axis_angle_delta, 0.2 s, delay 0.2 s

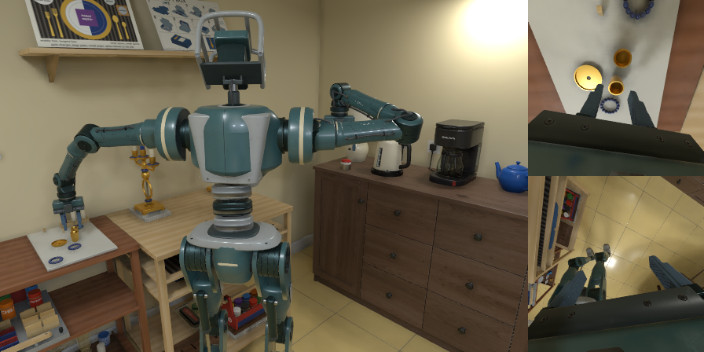R 299 -335 409, 0 0 -100, 0 -100 0, 110. L 156 754 78, 0 0 -100, 56 -83 0, 44. Base. Camera -1071 -280 696, 94 16 -28, 16 -99 -2

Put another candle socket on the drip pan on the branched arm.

right position: 0.0 0.0 0.0
left position: 0.1 0.0 -2.1; rotation: 0.01 0.00 1.00 0.5
base: 0.0 0.0 0.0
